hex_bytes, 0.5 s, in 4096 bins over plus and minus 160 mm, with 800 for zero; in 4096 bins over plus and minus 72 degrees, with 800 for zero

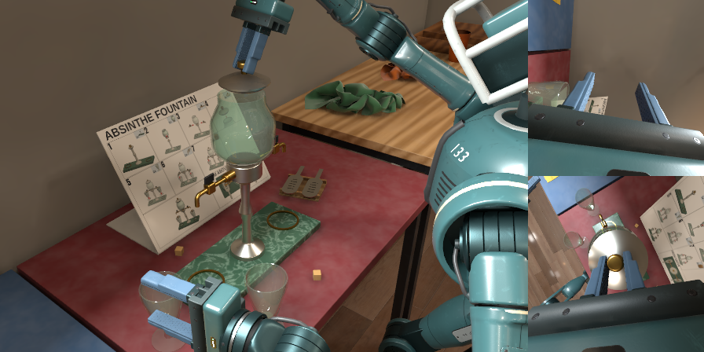R -39 274 865, -35 90 -26, -61 0 79, 22. L -151 470 474, -89 -1 47, 1 -100 0, 62. Base. Camera 709, -1 51 86, 100 1 0

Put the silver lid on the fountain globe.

83A78F8F9800800800FDC800800800800800800703800800800
